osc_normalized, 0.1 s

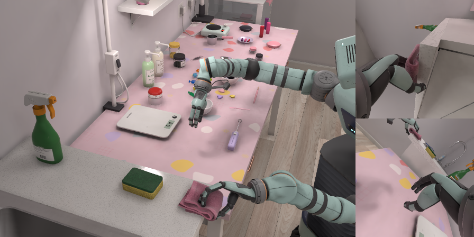R 744 -243 98, 13 12 -98, 74 65 18, 36, tips 13 15 104, 18 64 105, 4 63 106. L 918 188 146, 84 17 -51, -53 44 -73, 43, tips 13 -14 104, 17 -73 105, 3 -67 105. Camera 1295 818 917, -34 -76 -56, -92 40 1

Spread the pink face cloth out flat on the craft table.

[0.000, 0.000, 0.000, 0.000, 0.000, 0.000, 0.12, 0.000, 0.000, 0.000, 0.000, 0.000, 0.000, 0.000, 0.000, 0.000, 0.000, 0.000, 0.011, 0.029, 0.022, 0.003, 0.07, 0.000, 0.000, 0.000, 0.000, 0.000, 0.000, -0.001, 0.007, 0.002]
